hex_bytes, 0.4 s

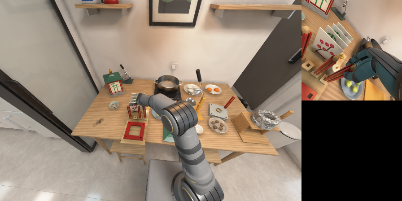R -51 601 519, 0 100 0, 10 0 99, 13, tips 13 25 104, 20 50 106, 5 50 105. Base. Head 6 46. Camera 788, 0 72 70, 100 0 0

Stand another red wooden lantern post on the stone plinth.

7D27B4788800800800FF7800800800800800800800800800800800800800800
